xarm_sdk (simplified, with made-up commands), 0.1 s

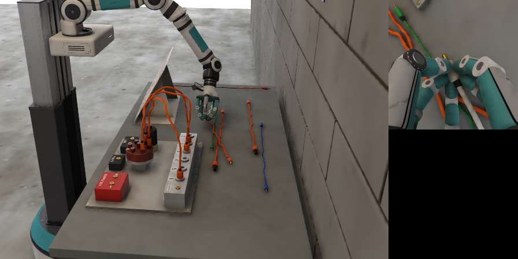R 652 -89 47, -7 -62 -79, 9 78 -62, 15, tips 0 -17 143, 12 -4 146, 10 11 143, -10 10 143, -11 -4 146. Base. Camera 771 -1884 832, -9 90 -42, 100 10 0
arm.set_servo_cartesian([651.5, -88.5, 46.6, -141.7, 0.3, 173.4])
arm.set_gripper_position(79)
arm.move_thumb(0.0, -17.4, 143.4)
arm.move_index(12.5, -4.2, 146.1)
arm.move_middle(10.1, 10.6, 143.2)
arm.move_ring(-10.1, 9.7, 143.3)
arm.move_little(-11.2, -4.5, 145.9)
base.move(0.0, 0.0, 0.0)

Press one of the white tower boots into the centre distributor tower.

arm.set_servo_cartesian([651.0, -88.8, 57.5, -141.7, 0.1, 173.3])
arm.set_gripper_position(0)
arm.move_thumb(0.0, 1.2, 131.4)
arm.move_index(-20.5, 6.7, 118.4)
arm.move_middle(-8.3, -11.5, 122.1)
arm.move_ring(9.0, -12.1, 121.5)
arm.move_little(20.8, 6.8, 117.7)
base.move(-0.1, -0.2, 0.0)
